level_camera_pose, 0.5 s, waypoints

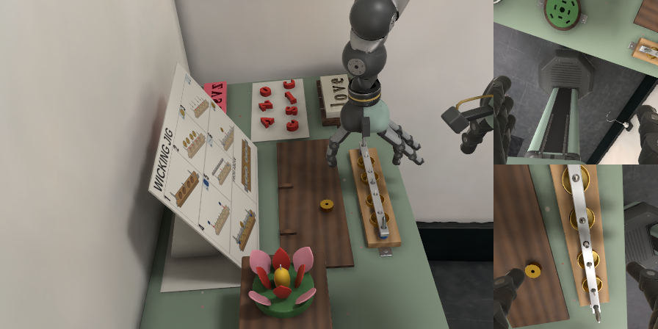R 160 689 821, 3 100 0, 99 -3 -12, 109, tips 0 -65 146, 23 102 129, 0 62 147, -23 103 129. L 268 465 494, 0 100 0, -22 0 98, 126, tips 0 76 145, 23 -74 147, 0 -74 147, -23 -74 147. Base. Camera 800, -8 63 77, 99 12 0
R540672455503600500599497488109t500500500i500500500m500500500r500500500 L567616373500600500478500598126t500500500i500500500m500500500r500500500 B500500500

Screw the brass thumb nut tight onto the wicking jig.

R534676453503600499593497464077t500513499m500479500
